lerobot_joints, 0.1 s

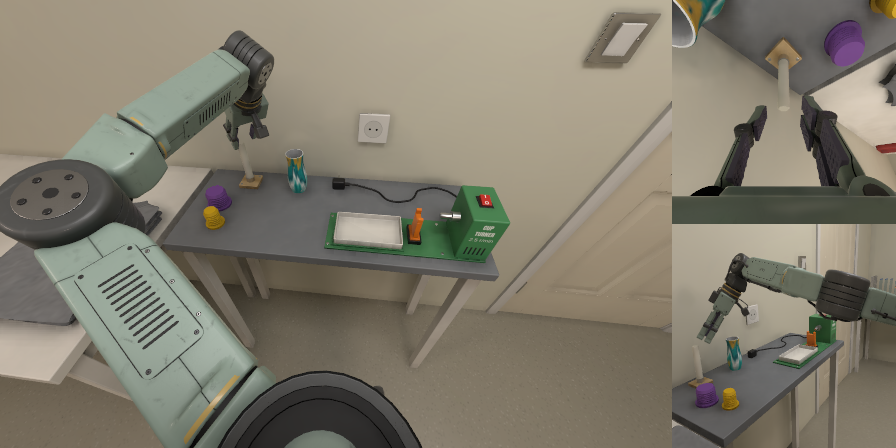R joints -49 107 84 80 105 83 117, 913 141 181, 49 29 -82, -50 87 1, 44. Torso joints 592. Base. Head -8 46. Camera 235 -11 523, 69 -10 -72, -14 -99 0
{"j1.pos": -49.0, "j2.pos": 107.1, "j3.pos": 84.1, "j4.pos": 80.2, "j5.pos": 105.1, "j6.pos": 82.6, "j7.pos": 117.1, "grip.pos": 37, "t1.pos": 592.5, "forward.pos": 0.0, "left.pos": 0.0, "turn_left.pos": 0.0, "pan.pos": -7.9, "tilt.pos": 46.1}

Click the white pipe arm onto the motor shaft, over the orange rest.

{"j1.pos": -48.7, "j2.pos": 106.4, "j3.pos": 84.8, "j4.pos": 79.5, "j5.pos": 105.7, "j6.pos": 81.8, "j7.pos": 117.3, "grip.pos": 43, "t1.pos": 592.4, "forward.pos": -0.2, "left.pos": 0.1, "turn_left.pos": 0.0, "pan.pos": -7.9, "tilt.pos": 46.1}
